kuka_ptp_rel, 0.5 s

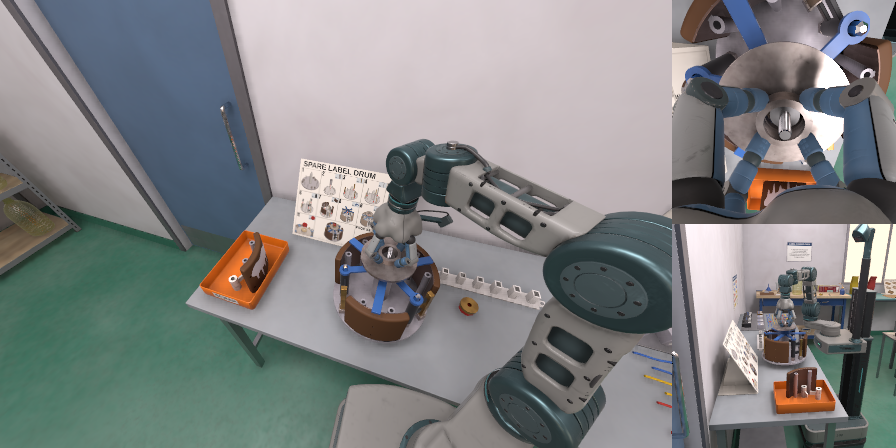R joints 40 -88 8 94 0 78 -90, 428 162 245, 0 0 -100, -74 67 0, 48, tips 0 -34 156, 34 0 156, 0 33 156, -33 0 156. Torso joints 585. Base. Camera 18 186 739, 68 20 -71, 28 -96 0

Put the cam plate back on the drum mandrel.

PTP_REL {A1 0.49, A2 -0.50, A3 0.47, A4 1.70, A5 -0.05, A6 -2.18, A7 0.05}
GRIP(33.1)
